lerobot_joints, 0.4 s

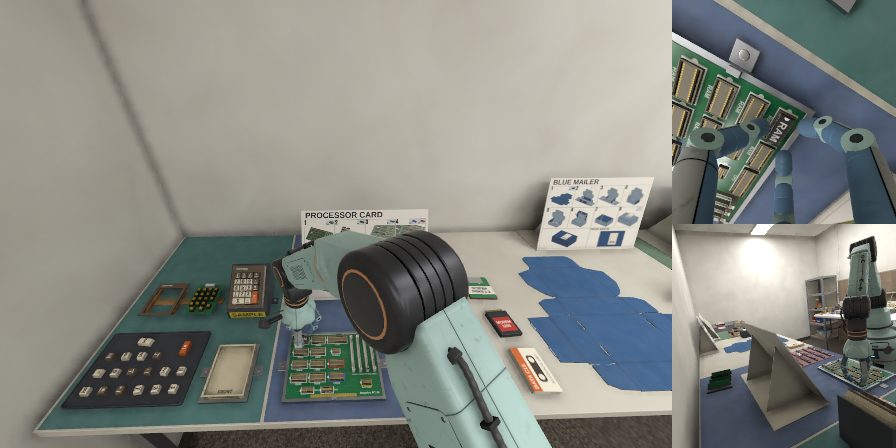R joints -30 40 85 -6 48 35, 474 290 35, 0 0 -100, 100 -1 0, 33, tips 0 -25 147, 21 13 147, -21 12 146. Torso joints 246. Base. Camera 63 207 690, 83 -3 -56, -4 -100 0
{"j1.pos": -30.2, "j2.pos": 39.8, "j3.pos": 84.5, "j4.pos": -6.1, "j5.pos": 48.1, "j6.pos": 34.5, "grip.pos": 23, "thumb_x.pos": 0.0, "thumb_y.pos": -24.8, "thumb_z.pos": 146.9, "index_x.pos": 21.0, "index_y.pos": 12.5, "index_z.pos": 146.9, "middle_x.pos": -21.2, "middle_y.pos": 12.1, "middle_z.pos": 146.4, "t1.pos": 246.0, "forward.pos": 0.0, "left.pos": 0.0, "turn_left.pos": 0.0}

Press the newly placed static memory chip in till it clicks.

{"j1.pos": -30.3, "j2.pos": 39.3, "j3.pos": 84.7, "j4.pos": -6.1, "j5.pos": 48.4, "j6.pos": 34.6, "grip.pos": 19, "thumb_x.pos": 0.0, "thumb_y.pos": -18.4, "thumb_z.pos": 147.0, "index_x.pos": 15.6, "index_y.pos": 9.2, "index_z.pos": 147.0, "middle_x.pos": -16.3, "middle_y.pos": 9.1, "middle_z.pos": 146.4, "t1.pos": 246.0, "forward.pos": -0.1, "left.pos": 0.0, "turn_left.pos": 0.0}
